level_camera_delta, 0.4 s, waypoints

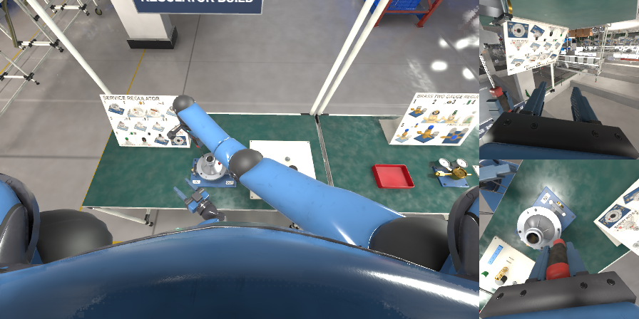R -188 703 446, 1 100 0, -78 0 63, 30. L -251 767 258, -75 -3 66, -64 -22 -74, 49. Base. Camera 942, 0 89 45, 100 0 0

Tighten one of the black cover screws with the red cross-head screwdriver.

R498499499500398500470 L500500500
